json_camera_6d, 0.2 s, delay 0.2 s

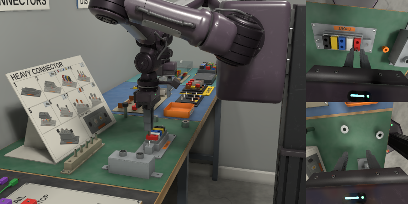R 31 -33 1388, 0 97 26, 96 8 -28, 47. L -13 77 1172, 1 97 26, -29 25 -92, 15. Base. Camera 464, 0 -97 -26
{"right": {"position": [0.031, -0.033, 1.388], "rotation": [0.293, -0.249, 0.923, 0.956, 0.075, -0.283], "gripper": 0.047}, "left": {"position": [-0.013, 0.077, 1.172], "rotation": [0.956, 0.069, -0.286, -0.294, 0.251, -0.922], "gripper": 0.015}, "base": [0.000, 0.000, 0.000]}

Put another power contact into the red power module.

{"right": {"position": [0.031, -0.033, 1.388], "rotation": [0.293, -0.250, 0.923, 0.956, 0.076, -0.283], "gripper": 0.047}, "left": {"position": [-0.082, 0.074, 1.134], "rotation": [0.956, 0.068, -0.286, -0.294, 0.250, -0.922], "gripper": 0.021}, "base": [0.000, 0.000, 0.000]}
